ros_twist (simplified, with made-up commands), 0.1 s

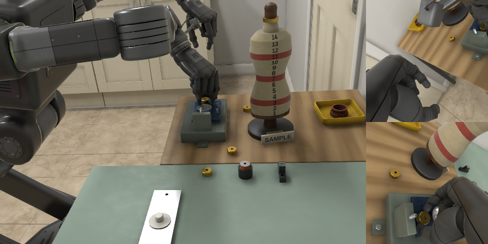R 466 36 58, 0 0 -100, 83 -56 0, 11, tips 14 29 124, 15 66 125, 6 44 64, -9 40 58, -22 41 52. L 450 246 138, 0 0 -100, -86 51 0, 18, tips 15 -24 125, 16 -70 126, 6 -44 74, -10 -41 66, -22 -39 60. Base. Camera 559 -919 518, -15 86 -48, 99 11 -10

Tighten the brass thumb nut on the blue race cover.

right_twist: {linear: {x: 0.000, y: -0.010, z: 0.000}, angular: {x: 0.00, y: 0.04, z: 2.08}}
right_gripper: {position: 0.011}
right_thumb: {thumb_x: 0.000, thumb_y: 0.000, thumb_z: 0.000}
right_index: {index_x: 0.000, index_y: -0.021, index_z: 0.000}
right_middle: {middle_x: 0.000, middle_y: 0.000, middle_z: 0.000}
right_ring: {ring_x: 0.000, ring_y: 0.000, ring_z: 0.000}
right_little: {little_x: 0.000, little_y: 0.000, little_z: 0.000}
left_twist: {linear: {x: 0.000, y: 0.000, z: 0.000}, angular: {x: 0.00, y: 0.00, z: 0.00}}
left_gripper: {position: 0.018}
left_thumb: {thumb_x: 0.000, thumb_y: 0.000, thumb_z: 0.000}
left_index: {index_x: 0.000, index_y: 0.000, index_z: 0.000}
left_middle: {middle_x: 0.000, middle_y: 0.000, middle_z: 0.000}
left_ring: {ring_x: 0.000, ring_y: 0.000, ring_z: 0.000}
left_little: {little_x: 0.000, little_y: 0.000, little_z: 0.000}
cmd_vel: {linear: {x: 0.000, y: 0.000}, angular: {z: 0.00}}
